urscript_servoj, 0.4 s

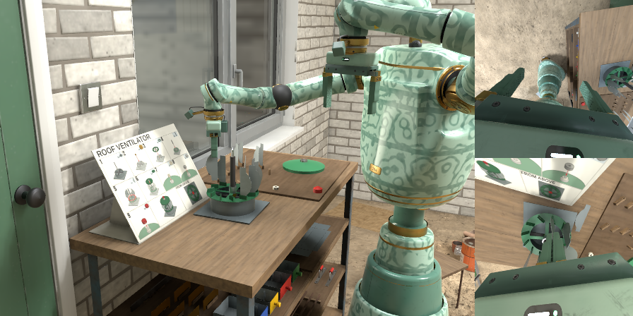R joints 72 25 -52 57 102 -127 -96, 598 -276 190, 0 -1 -100, -29 -96 1, 1. L joints 133 50 -105 102 -106 124 -147, 422 260 433, 0 0 -100, 43 -90 0, 110. Torso joints 407. Base. Camera 1010 1202 621, -30 -91 -28, -95 32 0
servoj([1.2653, 0.4440, -0.9004, 0.9931, 1.7839, -2.2239, -1.6833]) # right
rq_move(253) # right
servoj([2.3165, 0.8738, -1.8327, 1.7818, -1.8574, 2.1650, -2.5654]) # left
rq_move(0) # left
set_torso([0.407])
set_base([0.000, 0.000, 0.0000])

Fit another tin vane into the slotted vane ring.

servoj([1.2564, 0.4323, -0.8943, 0.9624, 1.7510, -2.1954, -1.7487]) # right
rq_move(255) # right
set_base([0.000, 0.000, -0.0002])
